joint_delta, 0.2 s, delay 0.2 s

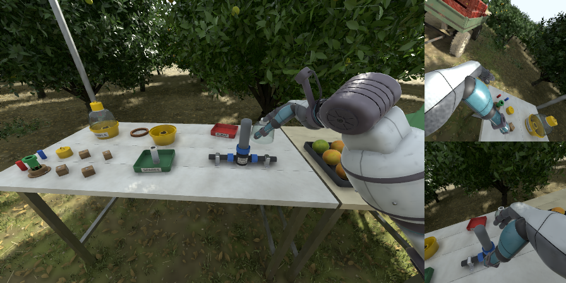R joints 81 43 -17 133 39 -96 92, 723 -195 211, 44 56 -70, 82 -57 6, 91, tips 21 1 154, 34 113 155, 9 113 155. L joints 14 74 56 140 38 -106 141, 550 590 296, 88 11 -46, 20 -97 14, 119, tips 21 13 152, 30 -130 154, 6 -130 154. Torso joints 268. Base. Head -1 30. Camera 271 -3 421, 86 -2 -51, -3 -100 0

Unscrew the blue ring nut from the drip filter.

R470474446468400487540492t500507500i500495501m500495500 B500500500 E501500
